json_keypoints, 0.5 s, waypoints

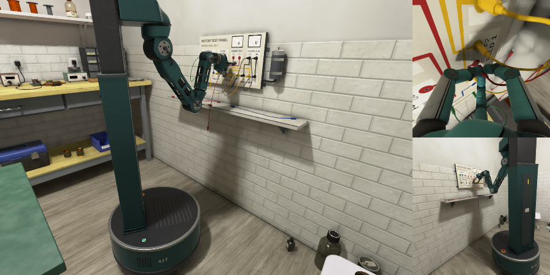R 521 272 1016, 49 64 -60, -78 0 -63, 6, tips 0 -7 149, 11 6 152, -12 7 152. Base. Camera -40 -1054 1133, 30 88 -37, 95 -32 1
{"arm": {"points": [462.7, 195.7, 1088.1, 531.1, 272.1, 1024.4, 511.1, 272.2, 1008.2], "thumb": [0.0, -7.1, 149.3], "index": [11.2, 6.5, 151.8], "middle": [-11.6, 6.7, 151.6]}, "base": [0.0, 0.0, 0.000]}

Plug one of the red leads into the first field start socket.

{"arm": {"points": [465.4, 198.7, 1084.9, 534.1, 274.9, 1021.8, 518.8, 275.3, 1008.9], "thumb": [0.0, -5.5, 148.5], "index": [0.3, 0.5, 145.8], "middle": [-1.6, 0.7, 146.4]}, "base": [0.2, 0.0, 0.001]}
